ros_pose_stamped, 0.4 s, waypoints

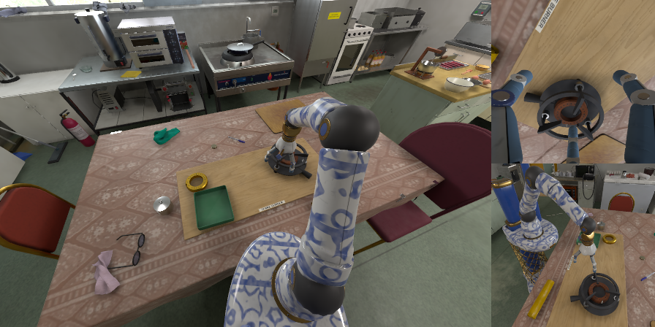R 566 19 182, 4 3 -100, 82 57 5, 134, tips 0 -76 147, 65 37 147, -65 37 147. Base. Camera 17 157 795, 64 5 -77, 8 -100 0
pose: {position: {x: 0.5664, y: 0.0187, z: 0.1819}, orientation: {x: 0.464, y: 0.885, z: 0.022, w: 0.013}}
gripper: {position: 0.1340}
thumb: {thumb_x: 0.0000, thumb_y: -0.0756, thumb_z: 0.1468}
index: {index_x: 0.0648, index_y: 0.0372, index_z: 0.1468}
middle: {middle_x: -0.0647, middle_y: 0.0372, middle_z: 0.1468}
base: {forward: 0.0000, left: 0.0000, turn_left: 0.000}

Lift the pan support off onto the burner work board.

pose: {position: {x: 0.6570, y: -0.0626, z: 0.1582}, orientation: {x: 0.583, y: 0.812, z: 0.026, w: 0.021}}
thumb: {thumb_x: 0.0000, thumb_y: -0.0760, thumb_z: 0.1468}
index: {index_x: 0.0651, index_y: 0.0374, index_z: 0.1467}
middle: {middle_x: -0.0650, middle_y: 0.0374, middle_z: 0.1468}
base: {forward: 0.0000, left: 0.0001, turn_left: 0.000}
